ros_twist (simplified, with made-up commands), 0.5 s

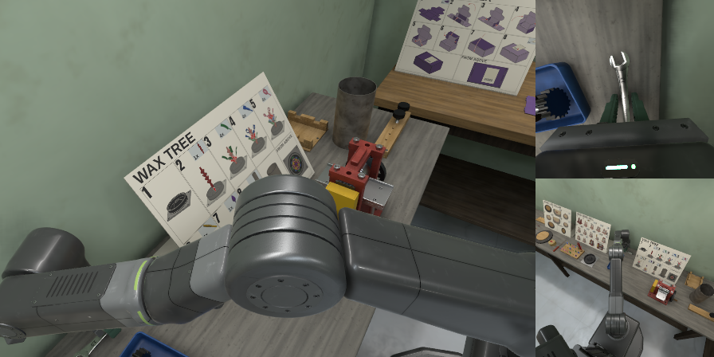R 742 318 13, 0 0 -100, 100 -3 0, 23. Camera 327 355 626, 42 -59 -69, -84 -54 -5

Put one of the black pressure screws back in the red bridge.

twist: {linear: {x: -0.013, y: -0.011, z: 0.050}, angular: {x: 0.00, y: 0.01, z: 0.08}}
gripper: {position: 0.044}
